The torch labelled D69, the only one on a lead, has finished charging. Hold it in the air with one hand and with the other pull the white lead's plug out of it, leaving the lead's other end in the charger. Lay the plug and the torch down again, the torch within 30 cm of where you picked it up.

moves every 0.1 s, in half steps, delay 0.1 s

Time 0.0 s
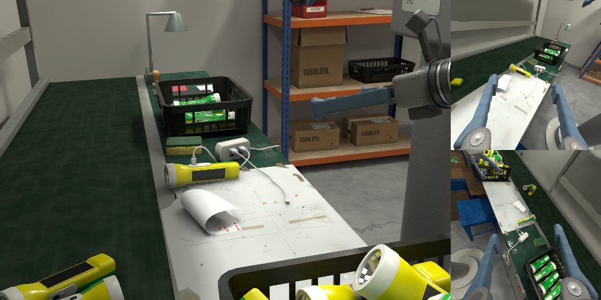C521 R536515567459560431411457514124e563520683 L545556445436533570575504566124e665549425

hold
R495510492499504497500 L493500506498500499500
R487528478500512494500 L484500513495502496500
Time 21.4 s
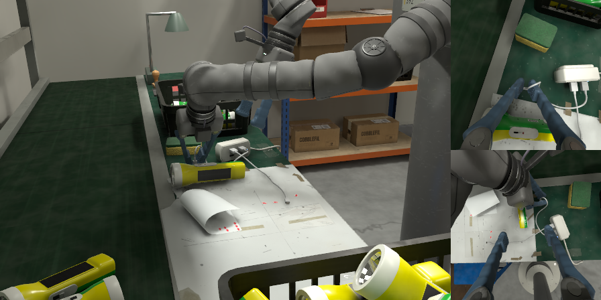C521 R510583512461591487469500595085e537503602 L476613522484587548595501530010e567545472

hold
L500500500500500500526
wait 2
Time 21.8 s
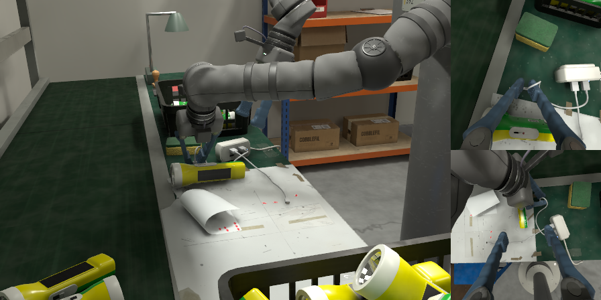C521 R510583512461591487469500595085e537503602 L476613521484587548595501530010e567545472

hold
hold
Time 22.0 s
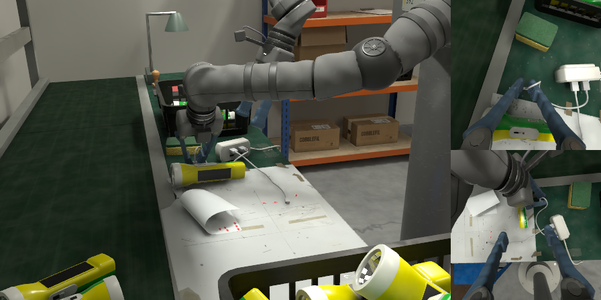C521 R510583512461591487469500595085e537503602 L476613522484587548595501530015e567545472

hold
L500498500
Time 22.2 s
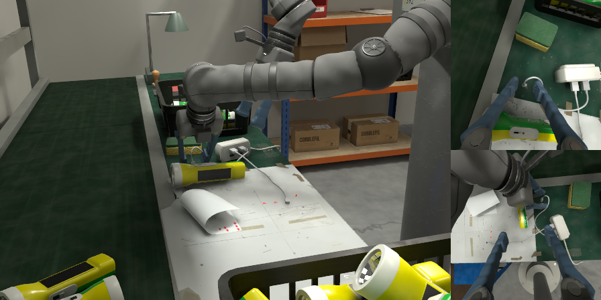C521 R510583512461591487469500595085e537503602 L476613522484587548595501530036e567545472

L503486493
L506470483
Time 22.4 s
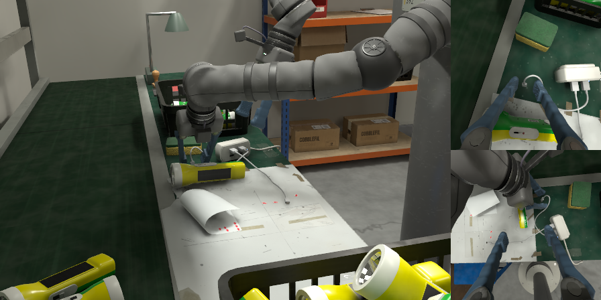C521 R510583512461591487469500595085e537503602 L476613522484587548595501530036e567545472

L509446469
L513428460
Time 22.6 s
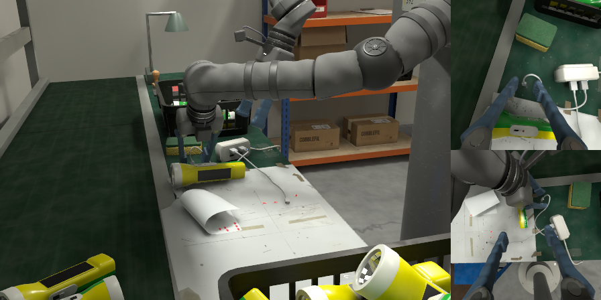C521 R510583512461591487469500595085e537503602 L476611521484587547595501530036e568545471

L516412452
L519408449
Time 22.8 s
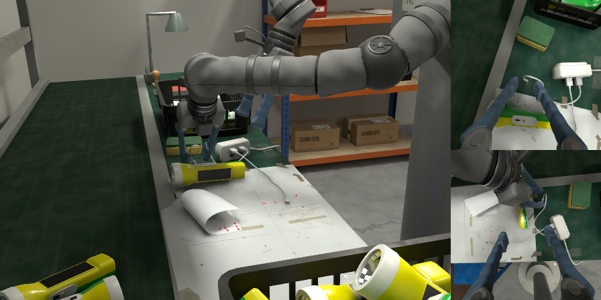C521 R510583512461591487469500595085e537503602 L477606518484587547595501531036e569543467

L517412453
L515426461
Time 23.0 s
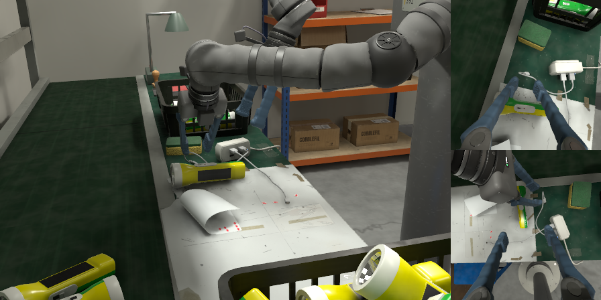C521 R510583512461591487469500595085e537503602 L479599514484587547595501531036e570541461

L510452474
hold
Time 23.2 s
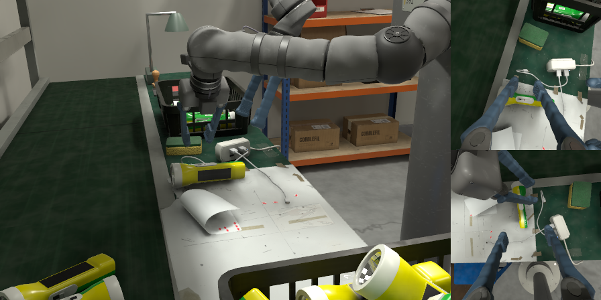C521 R510583512461591487469500595085e537503602 L480592510484587547595501531036e571538457

hold
hold
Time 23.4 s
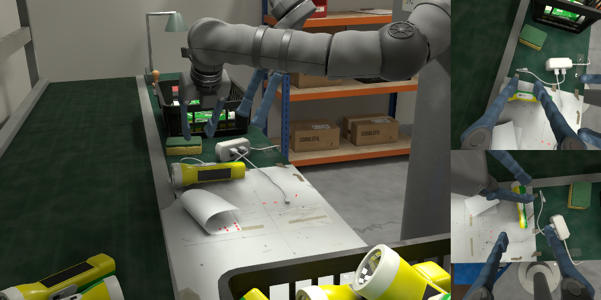C521 R510583512461591487469500595085e537503602 L480589509484587547595501531036e571537455

hold
hold
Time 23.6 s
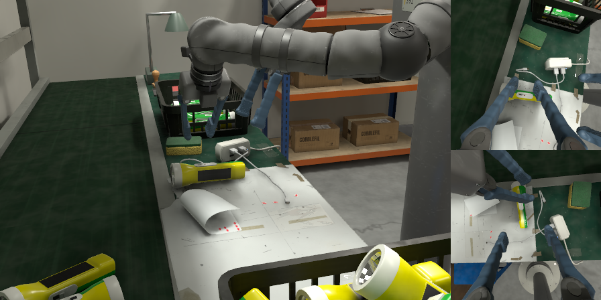C521 R510583512461591487469500595085e537503602 L481589508484587548595501530036e571537455

hold
hold
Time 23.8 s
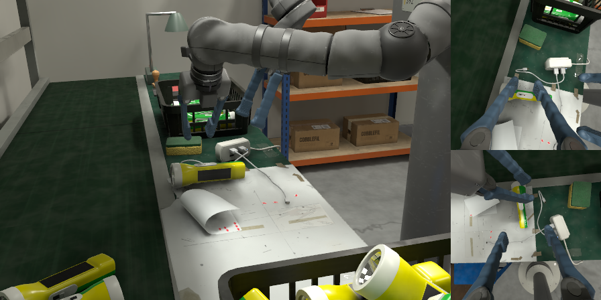C521 R510583512461591487469500595085e537503602 L481589508484587548595501530036e571537455

hold
hold
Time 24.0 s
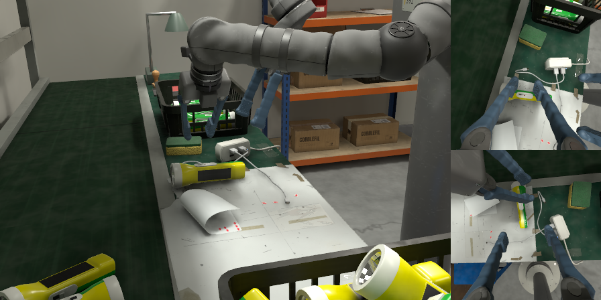C521 R510583512461591487469500595085e537503602 L481589508484587548595501530036e571537455

hold
hold
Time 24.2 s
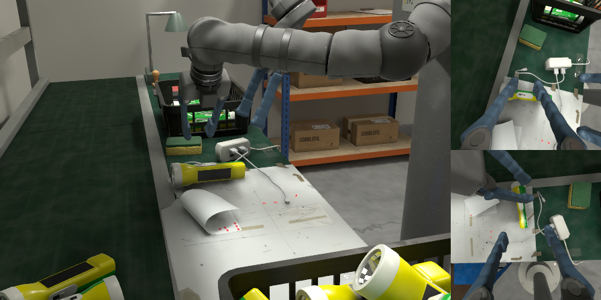C521 R510583512461591487469500595085e537503602 L481589508484587548595501530036e571537455

hold
hold
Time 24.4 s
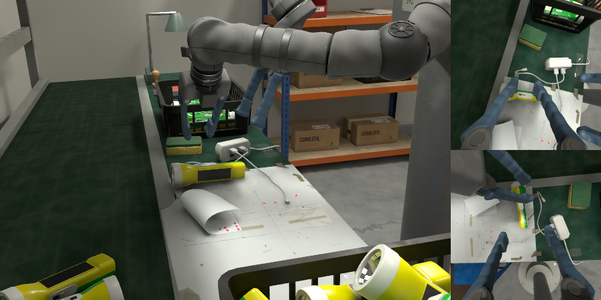C521 R510583512461591487469500595085e537503602 L480589508484587548595501530036e571537455

hold
hold
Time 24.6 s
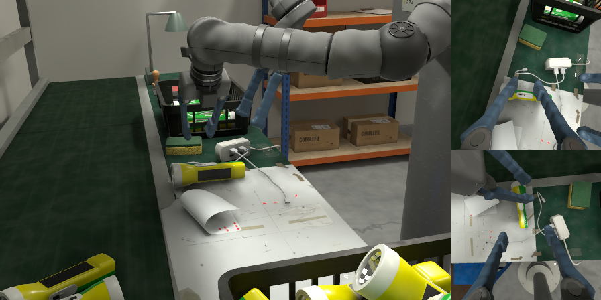C521 R510583512461591487469500595085e537503602 L480589509484587548595501530036e571537455

hold
hold
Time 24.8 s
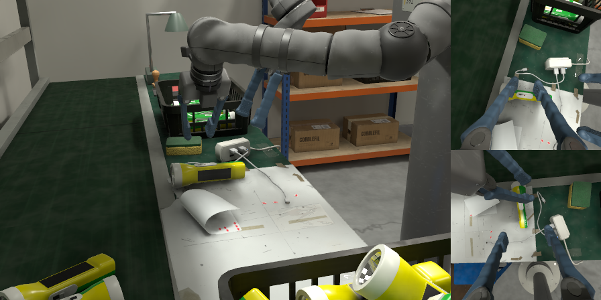C521 R510583512461591487469500595085e537503602 L480589509484587548595501530036e571537455

hold
hold
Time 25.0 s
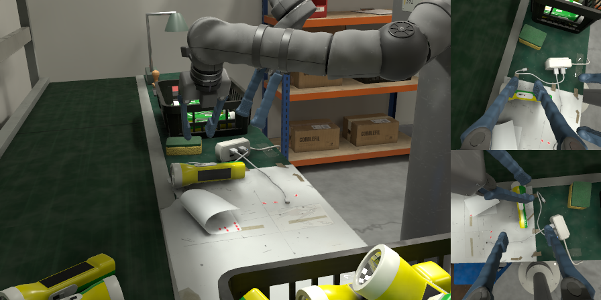C521 R510583512461591487469500595085e537503602 L481589509484587548595501530036e571537455

hold
hold
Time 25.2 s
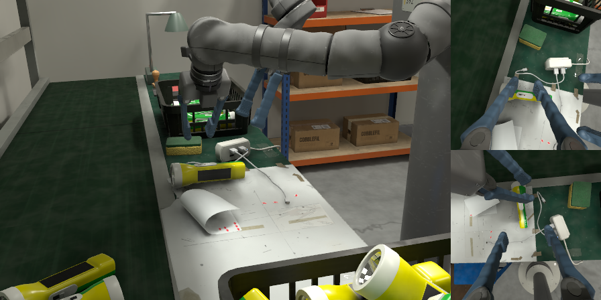C521 R510583512461591487469500595085e537503602 L481589509484587548595501530036e571537455

hold
hold
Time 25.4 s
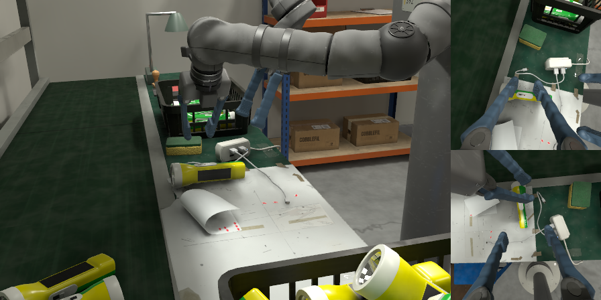C521 R510583512461591487469500595085e537503602 L481589509484587548595501530036e571537455

hold
hold
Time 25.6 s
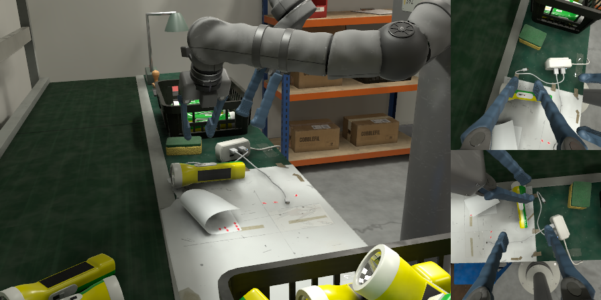C521 R510583512461591487469500595085e537503602 L481589509484587548595501530036e571537455

hold
hold
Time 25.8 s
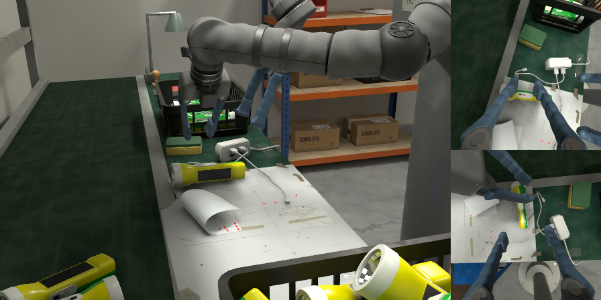C521 R510583512461591487469500595085e537503602 L481589509484587548595501530036e571537455

hold
hold
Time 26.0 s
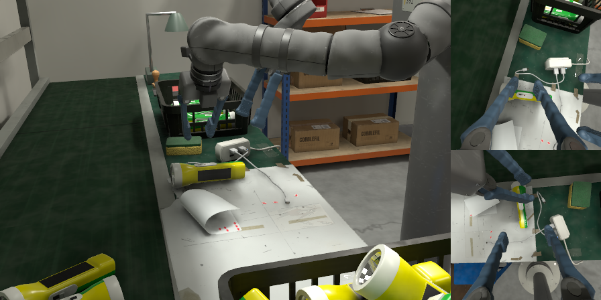C521 R510583512461591487469500595085e537503602 L481589509484587548595501530036e571537455

done
